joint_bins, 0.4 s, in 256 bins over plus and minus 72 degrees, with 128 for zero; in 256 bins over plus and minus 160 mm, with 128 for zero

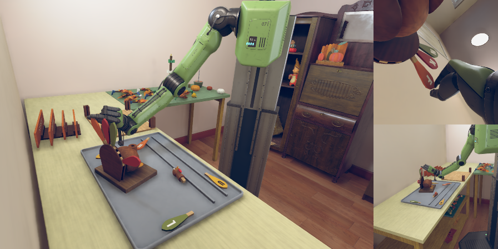R joints 14 29 39 74 -42, 570 -433 226, 86 -40 33, 20 84 50, 0, tips 15 36 125, 16 58 125, 6 44 74, -10 40 66. Torso joints 806. Base. Camera 1060 142 495, -85 -38 -37, -43 90 6

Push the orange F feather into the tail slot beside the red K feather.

128 126 127 131 125 2 128 128 128 128 128 128 128 128 128 128 128 128 128 128 128 128
